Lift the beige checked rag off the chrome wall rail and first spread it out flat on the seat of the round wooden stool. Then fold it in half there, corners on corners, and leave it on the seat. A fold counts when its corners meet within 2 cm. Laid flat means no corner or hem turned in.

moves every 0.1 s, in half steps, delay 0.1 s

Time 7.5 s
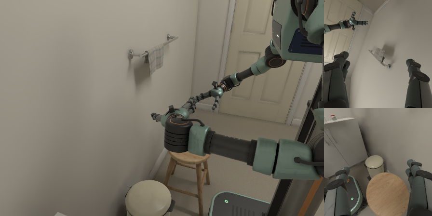C527 R567640531427538444441505581126t500425646i512574647m488574647e650564520 L512589417501521598406534494126t500575645i512426647m488426647e582564326

R480466520511500504500t500512500i500488500m500488500 Lt500488500i500512500m500512500
R468444530517502504500t500511500i500489500m500489500 Lt500489500i500511500m500511500
R461426537521504506500t500508499i500490499m500490499 Lt500491500i500511500m500511500
R459414541522506507500t500507500i500489500m500489500 Lt500493500i500511500m500511500
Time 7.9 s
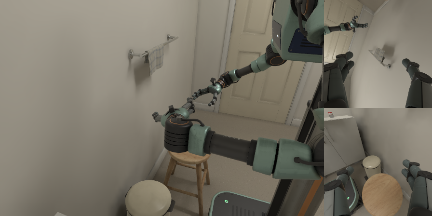C527 R563633535426541447441499581109t500436646i512562647m488562647e652562523 L512589417501521598406534494110t500564646i512437647m488437647e582564326

R460408543522506507500t500506500i500489500m500489500 Lt500494500i500511500m500511500
R460410543524506506500t500506500i500489500m500489500 Lt500494500i500511500m500511500
R456408544524506506500t500507500i500496500m500496500 Lt500494500i500511500m500511500
R452412545524506506500t500507500i500496500m500496500 Lt500493500i500511500m500511500
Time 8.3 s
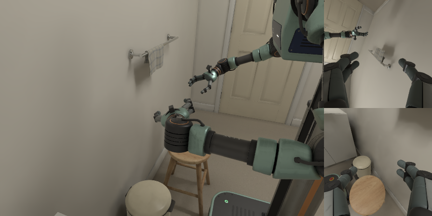C527 R554616545422545457445483582089t500444646i512550647m488550647e659552532 L512588417501521598406534494090t500556646i512449647m488449647e582564326

R447416543522504507500t500508500i500497500m500497500 Lt500492500i500509500m500509500
R443420544522504507500t500504501i500492500m500492500 Lt500491500i500505500m500505500
R439424545522502507500t500499500i500498500m500498500 Lt500491500i500503500m500503500
R434428547521500506500t500500499 Lt500491500
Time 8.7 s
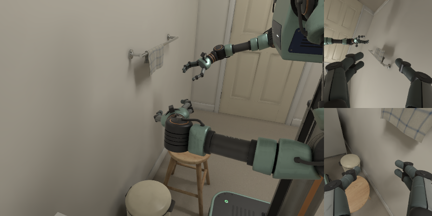C527 R543598554419548467448468579077t500452646i512545647m488545647e657543541 L512588417501521598406534494071t500548646i512460647m488460647e582564326

R433428545519500507500t500513498i500492499m500492499 Lt500496499i500508499m500508499
R435432544518502505500t500503500i500502500m500502500 Li500501500m500501500
R440440541517502504500i500502500m500502500 Lt500492499i500506499m500506499
R455454531511502501500 Lt500499500i500497500m500497500
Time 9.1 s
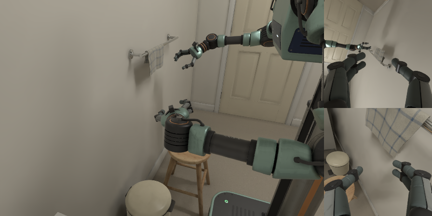C527 R531586563417549473450456574068t500456645i512541647m488541647e648544544 L512588417501521598406534494060t500540646i512464647m488464647e582564326

R470468521507502502500t500498500
R487482509504502502500
Lt500501500
hold
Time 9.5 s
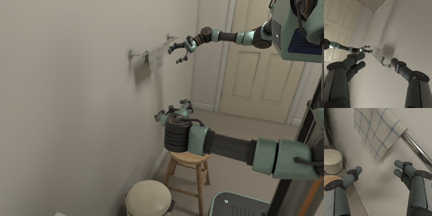C527 R521577569416550478451450572074t500454646i512545647m488545647e641545544 L512589417501521598406534494060t500539645i512463646m488463646e582564325

hold
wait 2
R502498496
hold
R503496497
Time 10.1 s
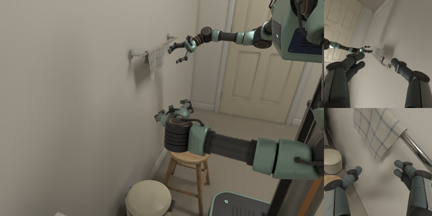C527 R522577569416550478452450572074t500454646i512545647m488545647e641545544 L512588417501521598406534494060t500539645i512462646m488462646e582564326

hold
hold
hold
R486506496t500508500i500492500m500492500
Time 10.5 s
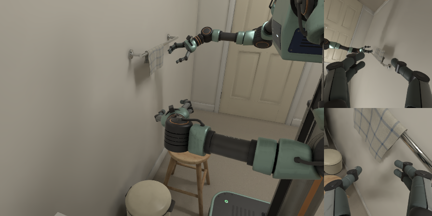C527 R522577569416550478452450572074t500454646i512545647m488545647e641545545 L512588417501521598406534494060t500539645i512462646m488462646e582564326

R471514494t500512500i500488500m500488500
R458522491i500488500m500488500
R454526493t500512500i500488500m500488500
R450528491t500504499i500497499m500497499
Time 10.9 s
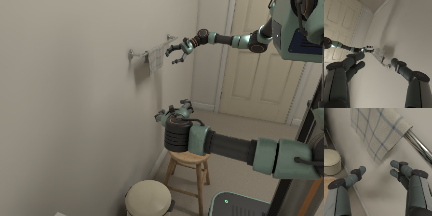C527 R515581568416550478452450572053t500464646i512535647m488535647e635550541 L512588417501521598406534494060t500539645i512462646m488462646e582564326

R451526490t500515497i500489498m500489498
R461520492t500504500i500495500m500495500
R471514494t500512497i500491498m500491498
R486506496t500498501i500500501m500500501
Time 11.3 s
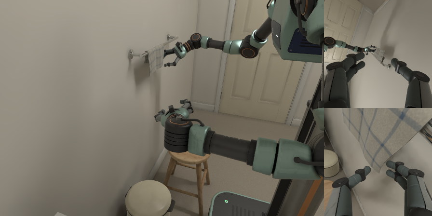C527 R506586567416550478452450572034t500475645i512526646m488526646e622556536 L512589417501521598406534494060t500539645i512462646m488462646e582564325

hold
hold
hold
hold
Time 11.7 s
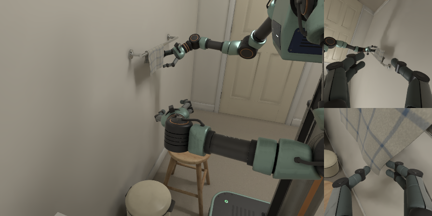C527 R504587566416550478452450572035t500474645i512526647m488526647e620557535 L512588417501521598406534494060t500539645i512462646m488462646e582564325

hold
R503498500
hold
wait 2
R504494499t500504500i500495500m500495500
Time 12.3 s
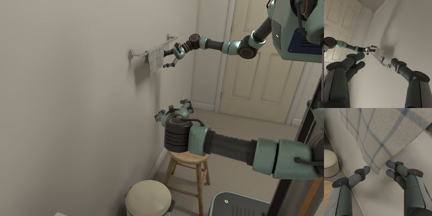C527 R504587566416550478452450572036t500473645i512526647m488526647e620557535 L512588417501521598406534494060t500539645i512462646m488462646e582564325

R507492499
R504492499t500504500i500495500m500495500
Rt500504500i500495500m500495500
R502496499t500504500i500495500m500495500
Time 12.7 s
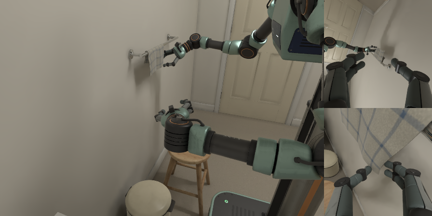C527 R505586566416550478452450572027t500477645i512521647m488521647e621556535 L512588417501521598406534494060t500539645i512462646m488462646e582564325

Rt500504500i500495500m500495500
Rt500504500i500495500m500495500
Rt500504500i500495500m500495500
Rt500504500i500495500m500495500
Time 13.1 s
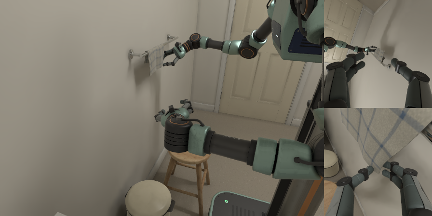C527 R505586566416550478452450572017t500482645i512516647m488516647e621556535 L512588417501521598406534494060t500539645i512462646m488462646e582564325

Rt500504500i500495500m500495500
Rt500504500i500495500m500495500
Rt500504500i500495500m500495500
Rt500504500i500495500m500495500
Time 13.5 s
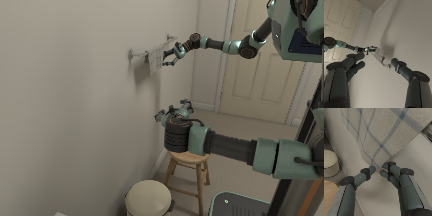C527 R505586566416550478452450572008t500486645i512511647m488511647e621556535 L512588417501521598406534494060t500539645i512462646m488462646e582564325

Rt500504500i500495500m500495500
Rt500504501i500495500m500495500
Rt500504501i500494500m500494500
Rt500505500i500494500m500494500
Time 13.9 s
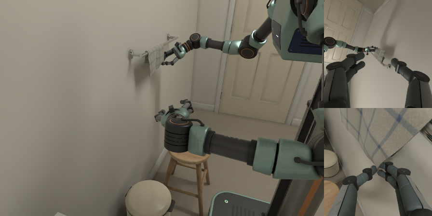C527 R505586566416550478452450572000t500490646i512506647m488506647e621556535 L512588417501521598406534494060t500539645i512462646m488462646e582564325

Rt500507499
Rt500504498i500496498m500497498
Rt500508497i500493497m500494497
Rt500512495i500491496m500491496
